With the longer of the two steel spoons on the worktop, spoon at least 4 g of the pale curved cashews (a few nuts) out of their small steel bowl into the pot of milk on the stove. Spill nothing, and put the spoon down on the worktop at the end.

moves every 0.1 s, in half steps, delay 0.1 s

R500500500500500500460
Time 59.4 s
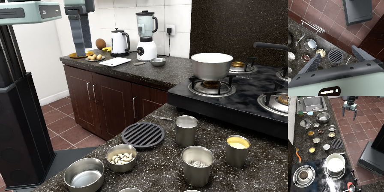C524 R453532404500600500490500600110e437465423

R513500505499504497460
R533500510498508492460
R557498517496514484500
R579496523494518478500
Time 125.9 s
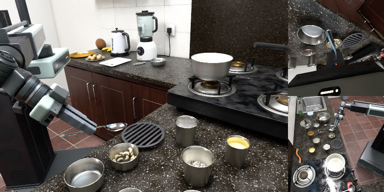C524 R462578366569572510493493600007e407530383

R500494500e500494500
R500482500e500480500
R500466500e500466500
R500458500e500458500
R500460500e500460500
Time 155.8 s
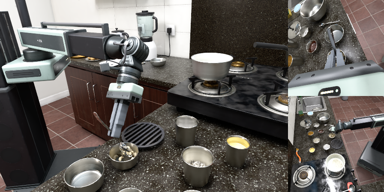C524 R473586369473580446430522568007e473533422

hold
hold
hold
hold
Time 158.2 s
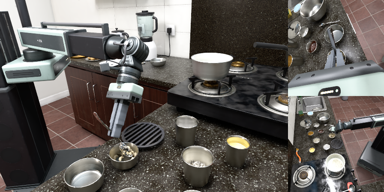C524 R473586369473580446430522568007e472533422

hold
hold
hold
hold
hold
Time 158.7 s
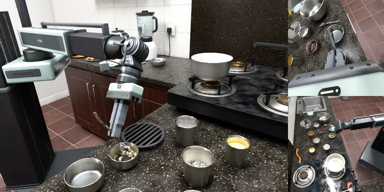C524 R473586369473580446430522568007e472533422

R496504502501502494500
R491508504499504486500
R488508505497504482500
R488506505497506482500
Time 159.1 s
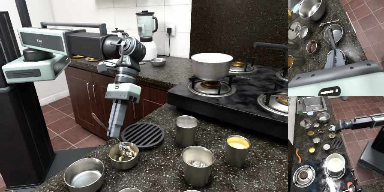C524 R472587369477580445432527568007e469533423

R486508504501508478500
R485510503503508471500
R485512503504510470500
R486512504505510471500
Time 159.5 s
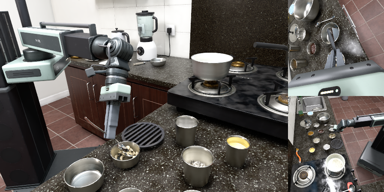C524 R470589370488583446442538572007e459533424

R489512503507510472500
R489510503509510473500
R490510501512508475500
R492510502513508477500
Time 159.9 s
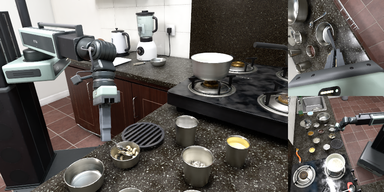C524 R467591371503587451457545578007e448533422

R495508501514508480500
R496508502513506482500
R499506502514504483500
R497506501515504486500
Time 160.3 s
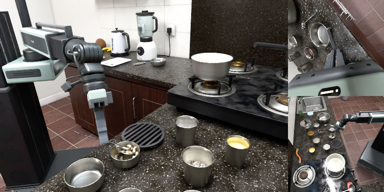C524 R466593371514590459468543584007e440533418

R498506499514502487500
R500504500513500489500
R500502500508500493500
hold
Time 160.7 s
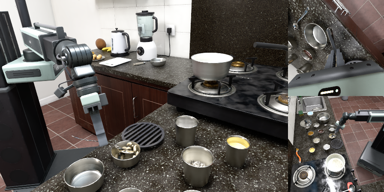C524 R465595371523592468474537589007e435533413

hold
hold
hold
hold
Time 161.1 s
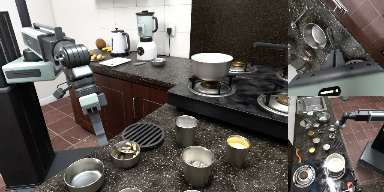C524 R465595371523592470474536590007e435533412

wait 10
R501500503501500498500
R501500503505500496500
R501500503505500496500
R502500504505500496500
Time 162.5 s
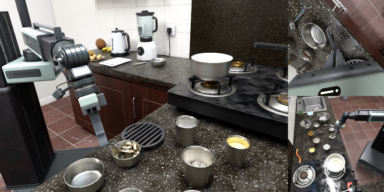C524 R465595372525592471475535590007e434533412

R504500505507500495500
R503502502507500495500
R502502501507498495500
R502500501509498496500
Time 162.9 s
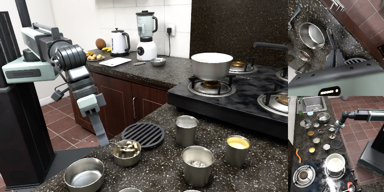C524 R466595372528593476476531592007e433533410

R501500498510498494500
R502500497511496493500
R500502496513492494500
R500502493515490495500
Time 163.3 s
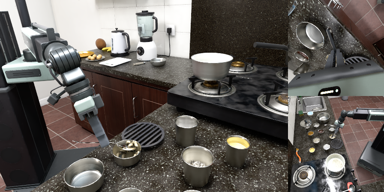C524 R466595372533593484475525594007e431533405

R501500487516488496500
R504498486518484497500
R502498492511488497500
R499498497
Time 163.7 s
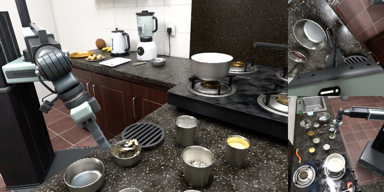C524 R467596369536593499466514593007e430533393

R499498502500500500500
R500500500
hold
hold
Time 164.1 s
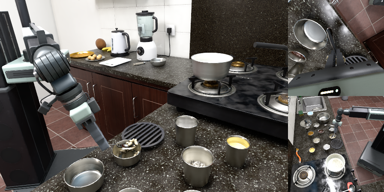C524 R466595369536593500465514593007e430533392

hold
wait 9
R499500506495506501500
R500502512486512504500
R501500514484512504500
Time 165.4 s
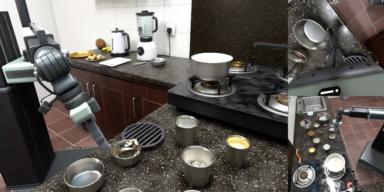C524 R466596370536593497467515593007e430533393

R501500510486508504500
R500500507491506504500
R501500505494504503500
R503500506494502503500
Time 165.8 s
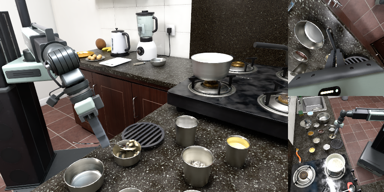C524 R467596372532594485473524593007e432533403

R503500506494502503500
R503500506
R501500505497500501500
R502500501
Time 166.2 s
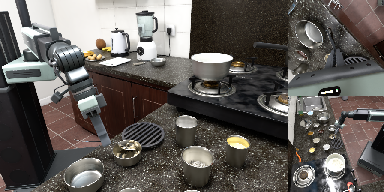C524 R467596373530594481474527593007e433533407

R502500501503498499500
R501500498506498497500
R500500496510496494500
R500500493515492495500
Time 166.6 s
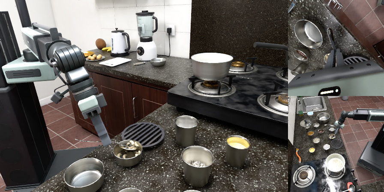C524 R467596373531594482474526593007e433533406

R501500491515490495500
R500498496509494496500
hold
R500500500
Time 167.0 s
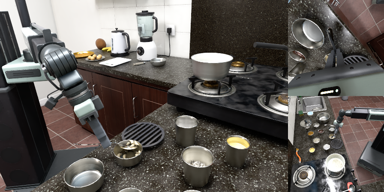C524 R467596372535593493470519593006e431533398

hold
hold
hold
hold
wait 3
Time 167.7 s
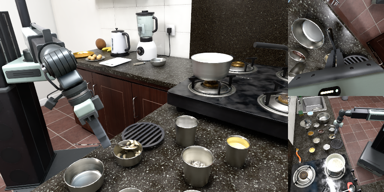C524 R467596372535594493470519593006e431533398

hold
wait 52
R500500496505494499500
R502498489513488498500
R502498485515482497500
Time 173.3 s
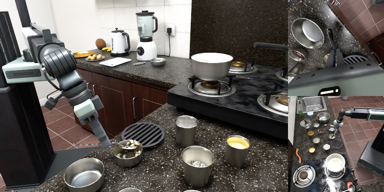C524 R467596371535594495468517593006e431533397

R503496483516480496500
R500492484517486494500
R495488485517494491500
R488482493515510486500
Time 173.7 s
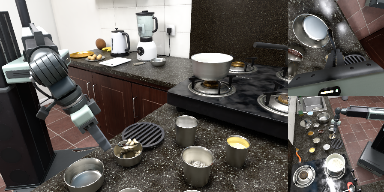C524 R468595368537592511457507590006e431533383

R483478502514522483500
R484478504513524485500
R487480506512524486500
R496484511510528490500
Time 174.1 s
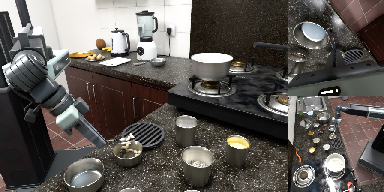C524 R465591367549586515469501595006e422533380

R502490520506532494500
R505494524502534497500
R503494523502534497500
R500494521503534495500
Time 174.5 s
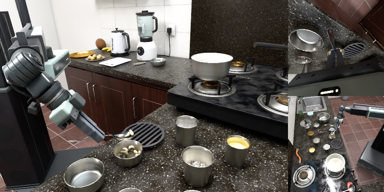C524 R465588371556582507492497600006e417533390

R496494519503534495500
R492494518502534497500
R492494518502530497500
R495496513501518498500
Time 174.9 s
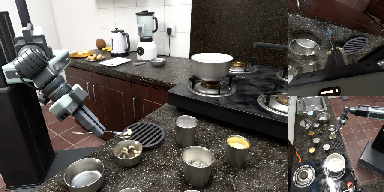C524 R464587375559581493518495598006e414533403

hold
hold
hold
R500498500500500500500
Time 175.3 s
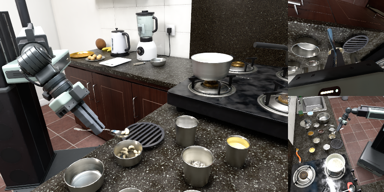C524 R463587377559580489526495596006e413533407

hold
R500496500
R500488500e500490500
R500478500e500478500
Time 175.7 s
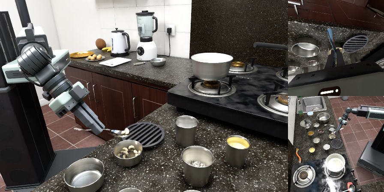C524 R463586377559580489526495596007e413533407

R500466500e500468500
R500456500e497460501
R500446500e494456503
R500440500e491456504
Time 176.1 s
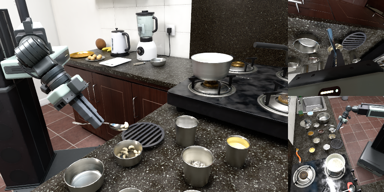C524 R463580377559580489526495596007e413526407

R500446500e495456501
R500448500e497456501
R500450500e499456502
R500448500e497456501
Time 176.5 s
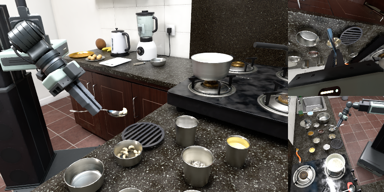C524 R463569377560579488526495597007e412516407

R500448500e499456502
R500448500e497456501
R500450500e499458502
R500448500e497456501
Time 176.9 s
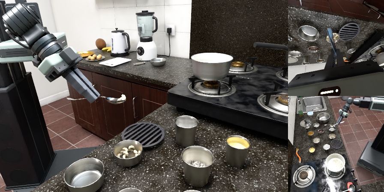C524 R463559377560579488526495597007e412506407

R502448501e499456502
R500448500e499456502
R500448500e497456501
R500454500e500456500
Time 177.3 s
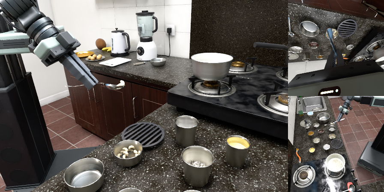C524 R463549377560579488526495597007e412496407

R500464500e507458500
R500476500e504474500
hold
hold
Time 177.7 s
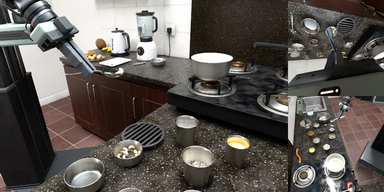C524 R463541377559580489526495597007e413487407

R502500501501500498500
R511494509501496494500
R524486518503490490500
R540476530505482484500
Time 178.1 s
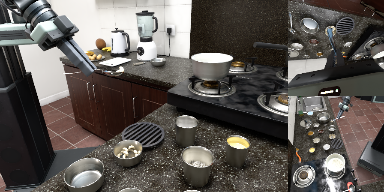C524 R464541378560579490525494597007e413488407

R553468540505476480500
R564472549506472482500
R571480553505472487500
R576488553502472492500
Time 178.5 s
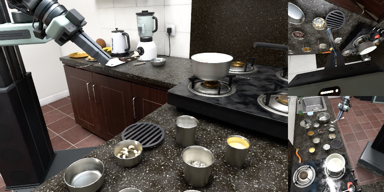C524 R475535386570572504507488599007e417487406

R575492555503472495500
R575496555502472497500
R575498555501474498500
R573500554500474500500
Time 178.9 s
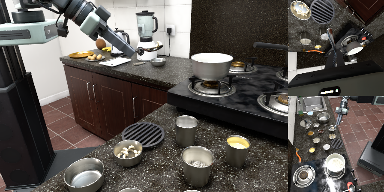C524 R492534398570569520486487598007e431487406

R573500554499476502500
R572502551497476501500
R572504551496476502500
R572506551495476504500
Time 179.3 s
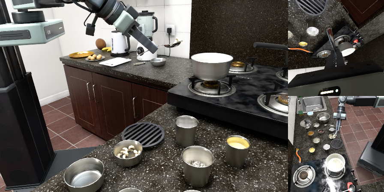C524 R508534410564570532467487594007e449488408

R572508551495478504500
R572512551494478506500
R572514551494478506500
R571516548494480506500
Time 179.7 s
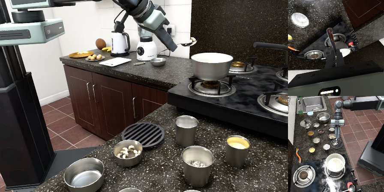C524 R524536421555573540452489587007e469487412

R568516546493480508500
R554512538496484507500
R537508528497490505500
R520504514
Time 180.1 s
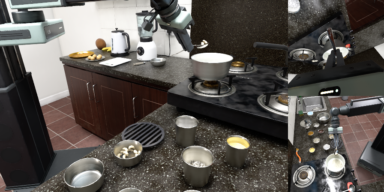C524 R538540431544578544440490579007e489487417

R505500503500498500500
hold
hold
R502504504493500496500
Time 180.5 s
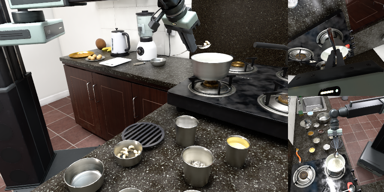C524 R541540433542579544438490578007e492487418

R503508506485498494500
R504512509477496491500
R507514508469494489500
R509512508467494490500
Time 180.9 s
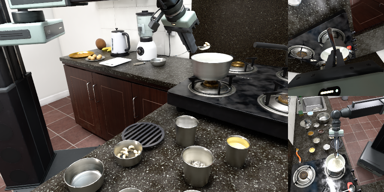C524 R542542434545581537437500577007e491487424

R509510508467492490500
R507506504467490490500
R505504503467490490500
R504502500467492493500
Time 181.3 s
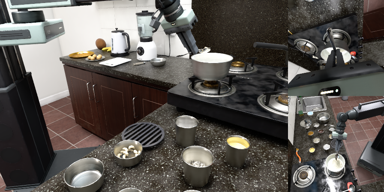C524 R543544435550585518433524570006e489487437

R505500499466490494500
R506498497467488497500
R505496496467488497500
R505494496468488500500
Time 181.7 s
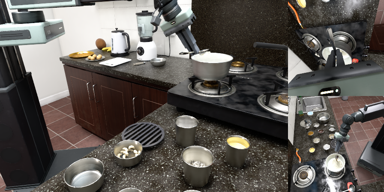C524 R545545435553585501429543556006e487488447

R504494498467488502500
R506494501466490503500
R506492501466490503500
R506490501467490504500
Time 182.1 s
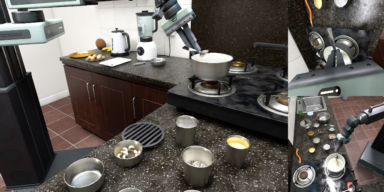C524 R546543435552584484424554536006e488487456

R505488503466490506500
R506486506465492508500
R507484508467492509500
R507484508467494509500
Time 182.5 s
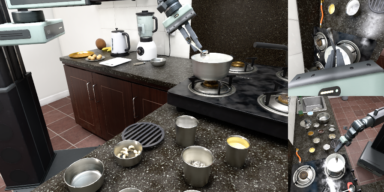C524 R547541435550580467419557516006e490487467

R507482511468494512500
R508478514467496513500
R510476515468496516500
R511476518468498516500
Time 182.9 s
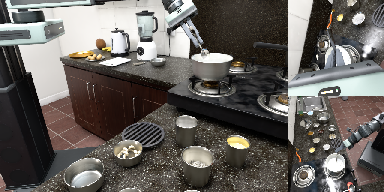C524 R549537438545574450414551498006e494487479

R511474518469498517500
R512472519469500517500
R512468519469500517500
R513466521470500520500
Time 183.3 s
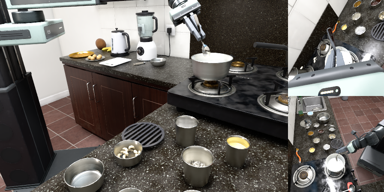C524 R551531442537565434408538486006e502487491

R513466521472502521500
R512472516478504515500
R509478512484502512500
R504486505
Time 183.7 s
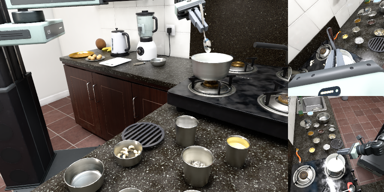C524 R554525446528555421404522482006e511487502

R502494501497500501500
R500498500
R500500500500500500500
hold
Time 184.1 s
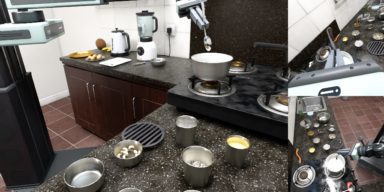C524 R555523447526553419404518481006e512487504

hold
hold
hold
hold
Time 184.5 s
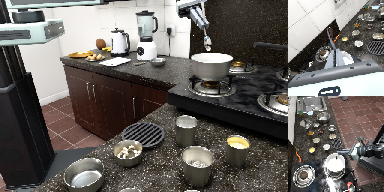C524 R555523447526553419404518481006e512487504

hold
hold
hold
hold
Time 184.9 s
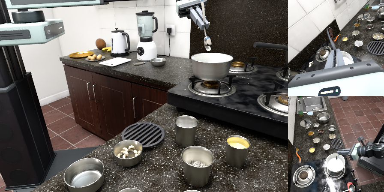C524 R555523447526553419404518481006e512487504

hold
hold
hold
hold
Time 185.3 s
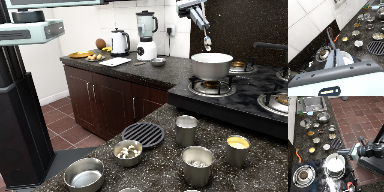C524 R555523447526553419404518481006e512487504

hold
hold
hold
R495502497504500493500
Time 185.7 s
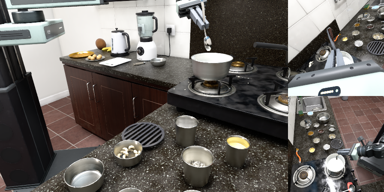C524 R555523447526553419404518481006e512487504

R488504493508498486500
R481506489512496479500
R477506487516496472500
R477506484518498469500
